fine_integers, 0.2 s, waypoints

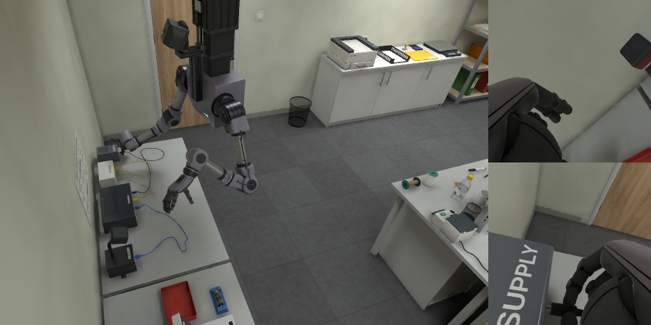R 384 -554 32, 28 -4 -96, -52 -85 -12, 0, tips 16 35 108, 22 55 109, 5 45 62, -12 43 55, -28 40 51. L 416 402 427, 14 41 -90, -99 3 -14, 96, tips 15 12 123, 26 -105 124, 5 -106 125, -16 -106 122, -40 -102 103. Base. Camera 805 1344 1535, -46 -60 -65, -82 56 6
38426,-55428,3246,-29490,8577,-4389,5,1557,3484,10831,2159,5500,10918,500,4479,6228,-1178,4286,5548,-2780,4044,5098,41561,40150,42710,-19256,19362,2710,9600,1503,1200,12308,2592,-10544,12443,500,-10620,12530,-1612,-10634,12168,-3972,-10203,10318,0,0,0

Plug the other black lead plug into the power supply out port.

38902,-55584,3346,-29437,8841,-4398,0,1781,4147,10526,2157,4882,10538,500,4482,6266,-1158,4210,5621,-2754,4022,5098,41573,40140,42713,-19258,19363,2706,9600,1500,1195,12310,2592,-10539,12445,500,-10616,12531,-1612,-10634,12168,-3972,-10201,10319,-12,12,0
